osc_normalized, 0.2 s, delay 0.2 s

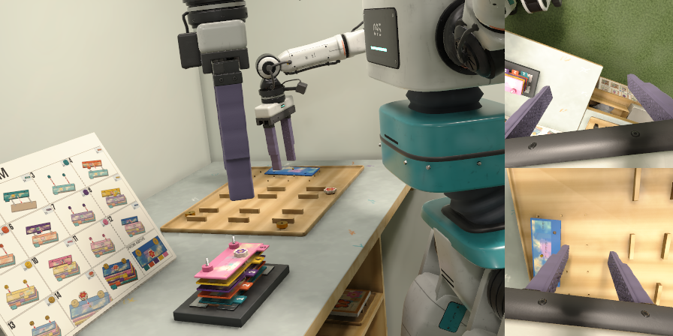R 269 -587 64, -7 -5 -100, 61 79 -8, 66. L 427 397 290, 0 0 -100, 0 100 0, 128. Base. Camera 447 1102 462, -5 -97 -23, -99 8 -11

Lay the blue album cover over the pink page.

[-0.059, -0.193, -0.018, -0.022, 0.005, 0.034, -0.04, 0.000, 0.000, 0.000, 0.000, 0.000, 0.000, -1.00, 0.000, 0.000, 0.000]
